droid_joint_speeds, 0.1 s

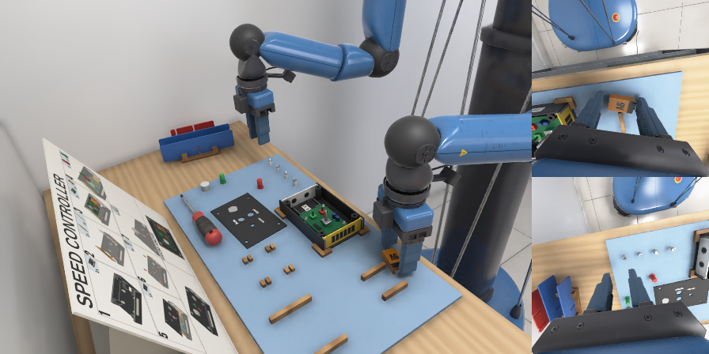R joints 15 -4 117 0 -113 -14, 388 -296 95, 0 0 -100, 0 100 0, 30. L joints -17 -9 111 0 -101 -2, 363 129 33, 0 0 -100, 33 94 0, 57. Torso joints 730. Camera 774 460 566, -37 -73 -57, -85 52 -10

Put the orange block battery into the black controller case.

[0.00, 0.00, 0.00, 0.00, 0.00, 0.00, 0.68, 0.05, 0.01, -0.04, 0.00, 0.03, -0.05, 0.39, 0.000]
